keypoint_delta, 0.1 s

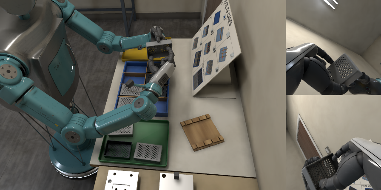R 19 560 664, -11 -1 99, 90 -43 9, 38, tips 15 10 125, 15 81 125, 6 44 74. L 14 557 704, 11 1 -99, 0 100 1, 38, tips 15 -10 124, 15 -81 125, 7 -45 63. Base. Camera 826, -6 76 64, 100 8 0

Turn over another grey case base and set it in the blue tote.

R499501514504498500496502499t500501500i500499500m500499500 L500500500500485500500515500t501489499i501511499m500500500 B500500500
